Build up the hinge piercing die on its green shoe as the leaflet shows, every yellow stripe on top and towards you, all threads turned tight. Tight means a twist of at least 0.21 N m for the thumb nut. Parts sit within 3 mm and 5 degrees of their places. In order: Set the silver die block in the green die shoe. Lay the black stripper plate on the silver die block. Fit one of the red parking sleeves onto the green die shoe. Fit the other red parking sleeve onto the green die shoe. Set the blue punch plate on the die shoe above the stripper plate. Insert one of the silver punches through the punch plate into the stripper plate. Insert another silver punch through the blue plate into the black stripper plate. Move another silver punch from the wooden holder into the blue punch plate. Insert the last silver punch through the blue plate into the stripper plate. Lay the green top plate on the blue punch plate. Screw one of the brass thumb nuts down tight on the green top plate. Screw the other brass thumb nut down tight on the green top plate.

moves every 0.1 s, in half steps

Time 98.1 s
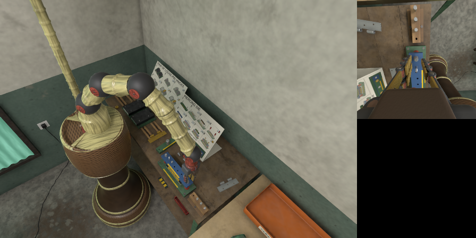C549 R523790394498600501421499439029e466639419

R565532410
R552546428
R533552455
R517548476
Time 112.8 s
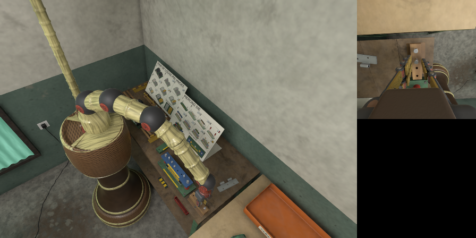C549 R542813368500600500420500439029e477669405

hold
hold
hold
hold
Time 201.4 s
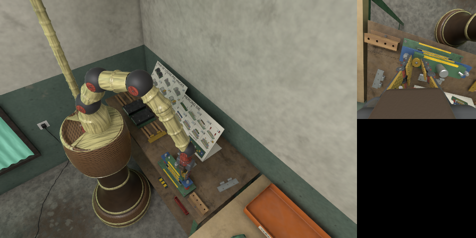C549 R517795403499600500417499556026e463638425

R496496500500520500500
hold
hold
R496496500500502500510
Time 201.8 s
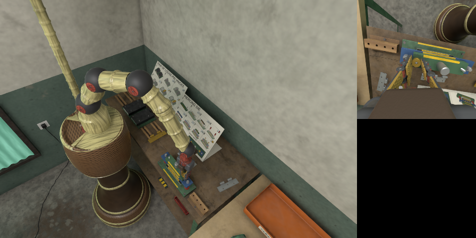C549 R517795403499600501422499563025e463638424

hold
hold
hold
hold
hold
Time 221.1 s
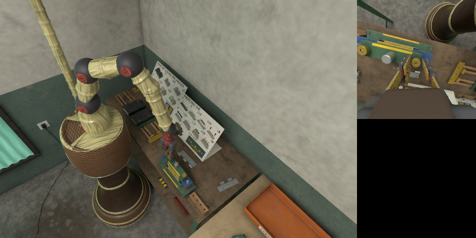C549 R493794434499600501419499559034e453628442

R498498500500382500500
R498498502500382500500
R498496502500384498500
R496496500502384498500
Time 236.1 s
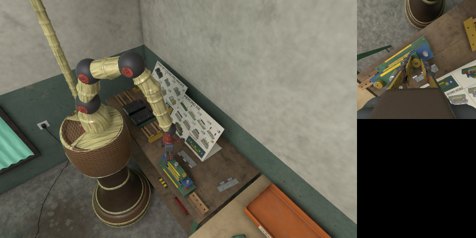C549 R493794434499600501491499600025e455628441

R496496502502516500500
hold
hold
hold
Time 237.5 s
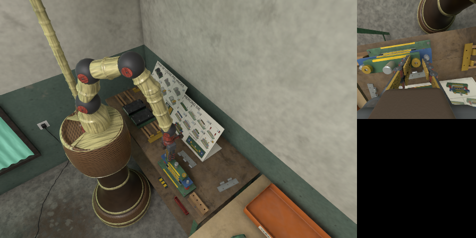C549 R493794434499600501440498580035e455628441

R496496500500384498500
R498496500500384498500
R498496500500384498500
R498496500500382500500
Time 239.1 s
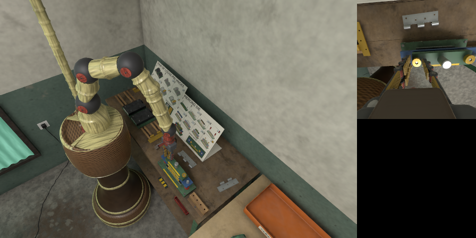C549 R493794433499600501567502426035e453628442

R496498502500384498500
R496496502500382498500
R496496500500382498500
R498496500500384498500
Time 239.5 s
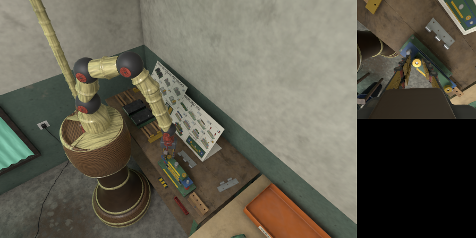C549 R493794434499600501600501498035e453628442

R498498500500384500500
R498498502500384500500
R496496502500386500500
R496496500500406498500
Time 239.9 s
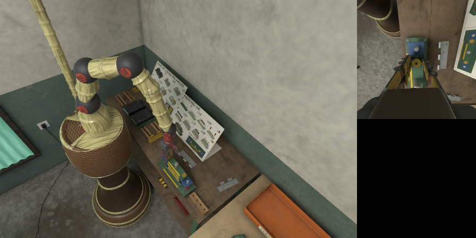C549 R493794434499600501572500570035e453629442

R496496500500430498500
R496498500500462500500
hold
R498496502500498500500
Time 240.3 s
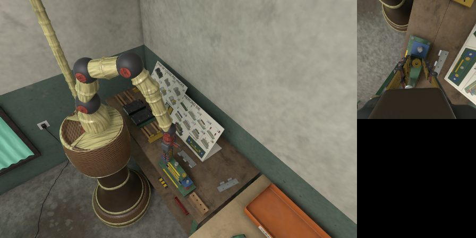C549 R493794434499600501553500585035e453629442

R498496502500500498465
hold
hold
hold
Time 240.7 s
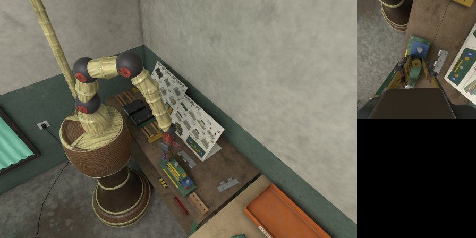C549 R493794434499600501553500585035e453628442

hold
hold
hold
hold
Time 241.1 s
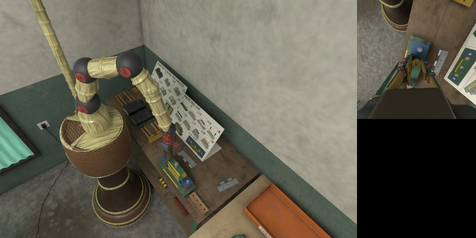C549 R493794434499600501553500585026e453628442

hold
hold
R498496500500504500500
R498496500500522500500
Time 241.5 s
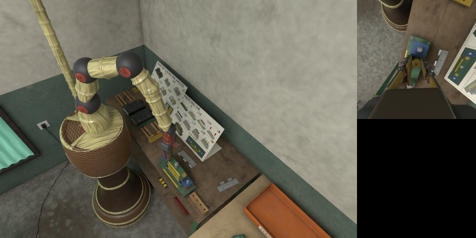C549 R493794434499600501555500584026e453628442

R498496500500548500500
R498496500500578500500
R498496500500602502500
R498496500500614502500
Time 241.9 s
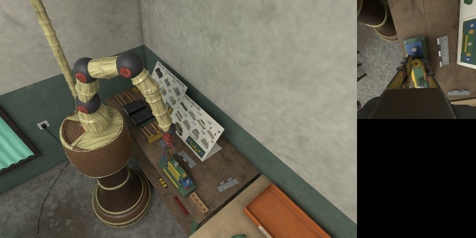C549 R493794434499600501591500540026e453629442

R496496500500618502500
R496496500500618500500
R496496500500618502500
R494496500500616502500
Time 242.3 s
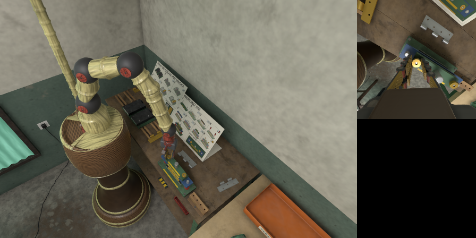C549 R493794434499600502592501461026e453628441

R494496500498616502500
R494496500498618502500
R494496500500618502500
R494496500500618502500
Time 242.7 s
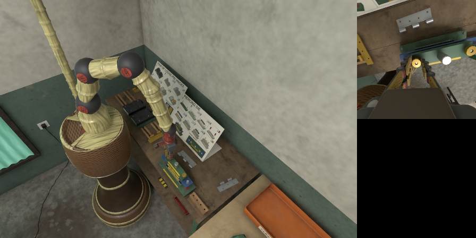C549 R493794433499600501535501406026e453628442

R494496502500616502500
R494496502500616502500
R494496502500618502500
R494496502500618502500
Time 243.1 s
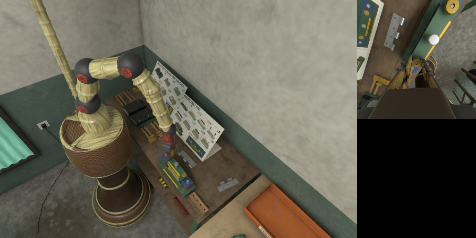C549 R493795433499600501456501410026e454628441

R494496502500616502500
R494496504500616502500
R494496504500618502500
R494496504500618502500
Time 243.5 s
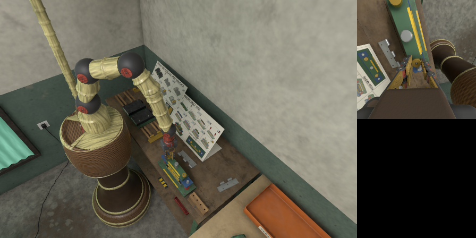C549 R493795433499600501408500460026e454628441

R496496504500618502500
R496496502500616502500
R496496502500616502500
R496496502500618502500
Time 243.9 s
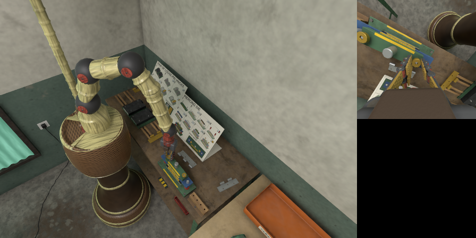C549 R493795433499600501412499548026e454628441

R496496502500618502500
R496496502500618502500
R496496502500614502500
R496496502500594500500
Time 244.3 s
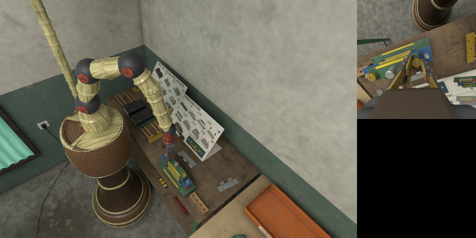C549 R493795433499600501473499596026e455628441

R496496502500570500510
R496496502500538500509
hold
R496496502500502500500
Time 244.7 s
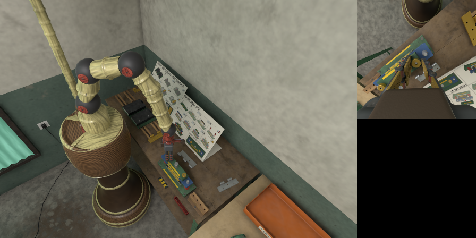C549 R493795434499600501496499600035e455628441

hold
hold
hold
hold
hold
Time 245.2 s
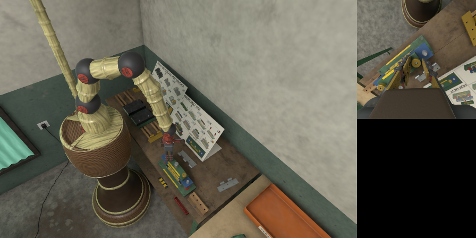C549 R493795434499600501496499600035e455628441

R498496500500478500500
R498496500500452500500
R498498500500420500500
R496498500500398498500
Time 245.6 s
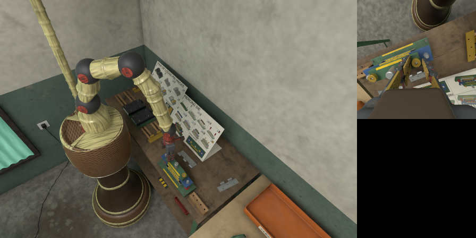C549 R493795434499600501458499591035e455628441

R496496502502386498500
R496496502500384498500
R498496500500384500500
R498498500500384500500
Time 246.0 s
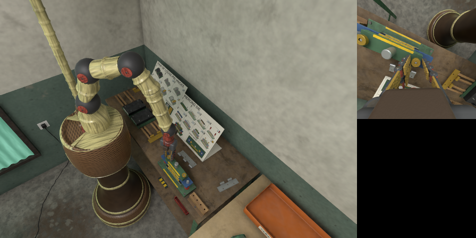C549 R493795434499600501406499533035e454628442

R498496500500384500500
R498496500500384498500
R498496500500382498500
R496498500500384500500
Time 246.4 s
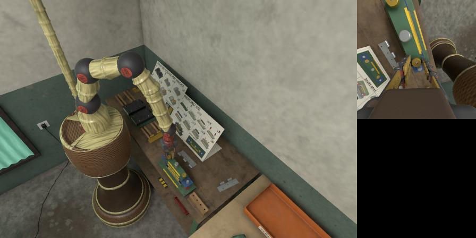C549 R493795433499600501411500455035e454628441

R496498502500384500500
R498496502500384498500
R498496502502382498500
R496496500500384500500
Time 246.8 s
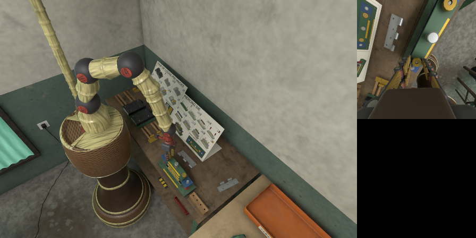C549 R493794434499600501471501404035e454628442

R496498500500384500500
R498498500500386498500
R498496500500406498500
R498496500500430498500
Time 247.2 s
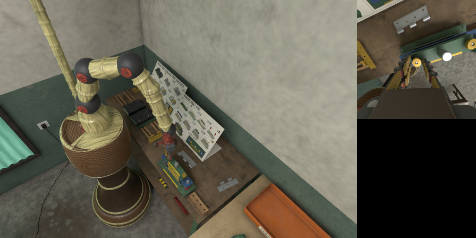C549 R493795433499600501540501408035e454629441

R498496502500462500500
hold
R498496502500498500500
R496496500500500500465
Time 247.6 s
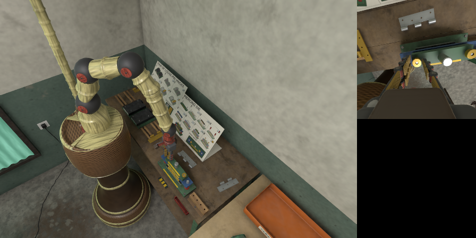C549 R493795434499600501550502414035e454629442

R496496500
hold
hold
hold
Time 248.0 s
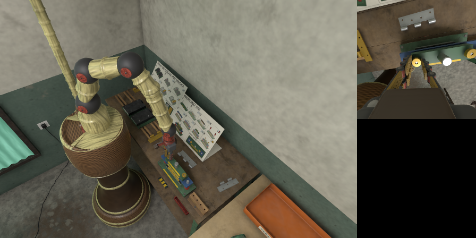C549 R493795433499600501550502414027e454628441

hold
hold
hold
R496496502500504500500
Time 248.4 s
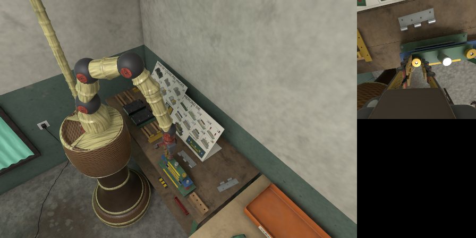C549 R493795433499600501550501414026e454628442

R496496502500522500500
R496496502500544500500
R496496502500572500500
R496498502500594500500
